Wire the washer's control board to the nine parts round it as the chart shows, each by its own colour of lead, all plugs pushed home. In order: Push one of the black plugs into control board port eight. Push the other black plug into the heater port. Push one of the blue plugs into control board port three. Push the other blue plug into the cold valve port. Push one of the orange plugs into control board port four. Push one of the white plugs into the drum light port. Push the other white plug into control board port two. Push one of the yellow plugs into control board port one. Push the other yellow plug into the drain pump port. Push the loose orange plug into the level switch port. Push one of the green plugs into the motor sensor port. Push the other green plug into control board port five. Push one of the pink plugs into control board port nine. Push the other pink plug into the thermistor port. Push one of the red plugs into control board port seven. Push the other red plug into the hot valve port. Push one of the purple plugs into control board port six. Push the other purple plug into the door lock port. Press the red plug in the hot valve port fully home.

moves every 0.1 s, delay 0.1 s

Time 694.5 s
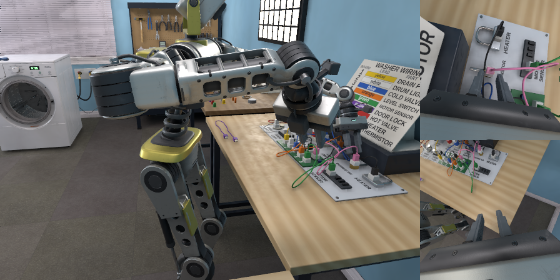C523 R556565395538581544576500435028e464530366 L633614492509588453402500481028e573547561

L499463509516500503500
L499447504
L496440507499500500500e497468517
L491442513495500499500
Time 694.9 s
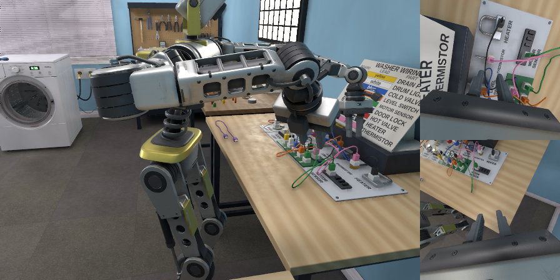C523 R556565394538581544576500435028e464530366 L632598496505597476402500481028e575534556

L484450524493500499500
L476460534492500499500
L471470541492500499500
L468478545492500499500e467496560
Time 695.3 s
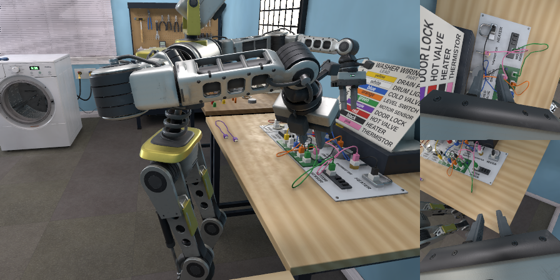C523 R556565394538581544576500435028e464530366 L625576506507594467402500480028e570524575

L466485547492500499500
L465489548492500499500
L466491549492501499500
L467493548491501499500
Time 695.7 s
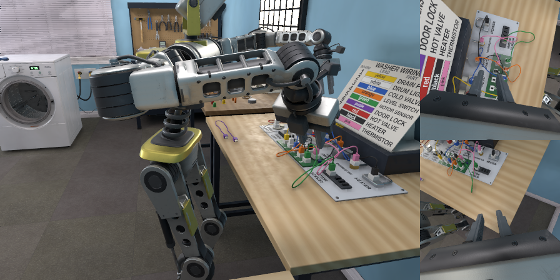C523 R556565394538581544576500435028e464530366 L610568526510589456402501480028e553525600

L470495543491500499500
L475496535491500499500
L486498520
L495500507
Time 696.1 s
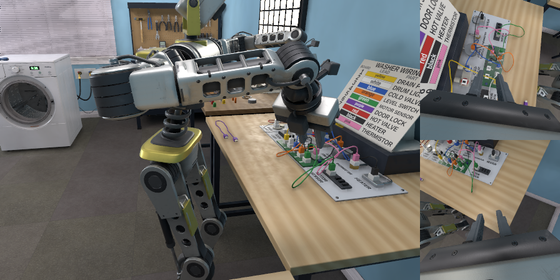C523 R556565395538581544576500435028e464530366 L597565545512582444402501480028e532531615

L500501500
hold
hold
B492500496
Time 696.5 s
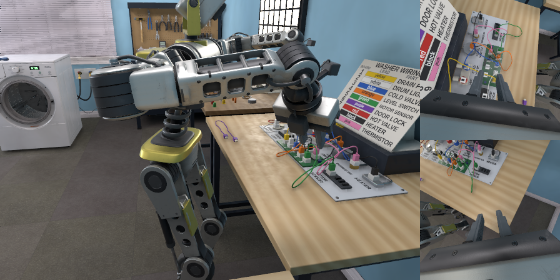C523 R556565394538581544576500435028e464530366 L596565546511582444402500480028e530532616

B479500489
B465501481
B454501474
R498499500 B446501470
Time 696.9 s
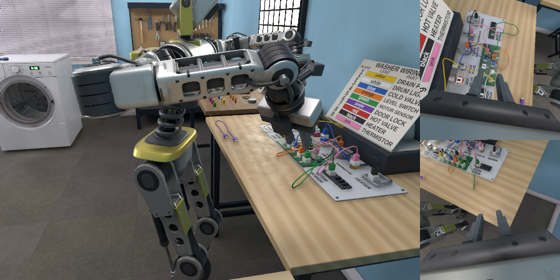C523 R546565394539581543574500433028e452530368 L590565544509582443401500483028e526532617

B442502468
B441502468
L500500500 B445502469
B452501473
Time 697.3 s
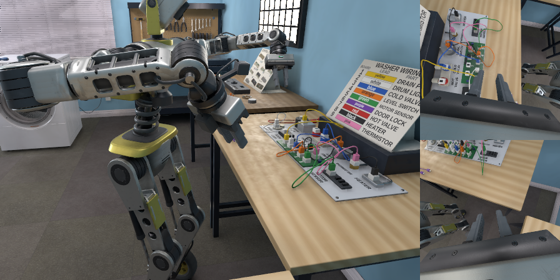C523 R511565395543581539567500426028e416530379 L570565541504582443400500493028e513532619

B463501479
B476500486
R503501500 L502501501 B490500494
B499500503
